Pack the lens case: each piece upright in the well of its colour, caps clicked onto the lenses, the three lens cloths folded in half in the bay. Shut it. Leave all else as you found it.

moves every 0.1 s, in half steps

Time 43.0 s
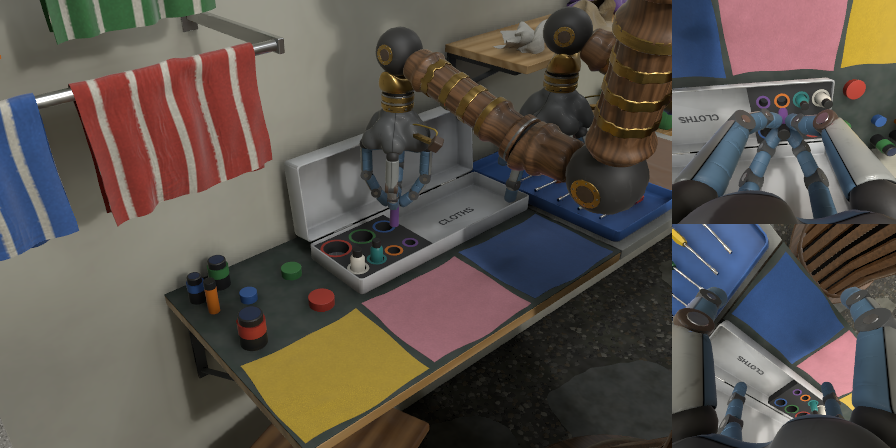C531 R600648534500600500420500440196t500390679i609500679m500609679r391500679e689611491 L525651526497600494481493402012t500516678i517500678m500484679r485500679e594607454

L551508534
L540520525
L524530514
L510536505
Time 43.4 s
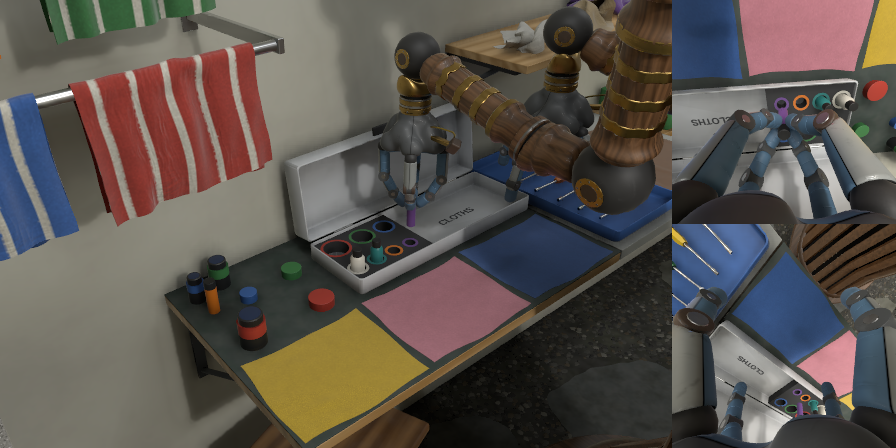C531 R600648534500600500420500440196t500390679i609500679m500609679r391500679e689611491 L533656531497600494481493402013t500516678i517500678m500484679r485500679e596607454

L503538500
L501534499i490500495m499512494r512500493
L500520497
Lt500491496i489500494m499513493r514500492
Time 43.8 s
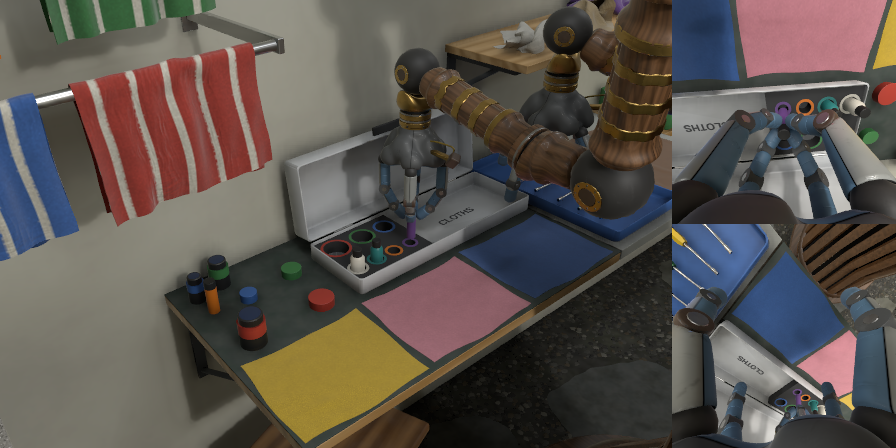C531 R600648534500600500420500440196t500390679i609500679m500609679r391500679e689611491 L533663531497600494481493402013t500516678i517500678m500484679r485500679e594608452

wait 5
L500498497
hold
hold
hold
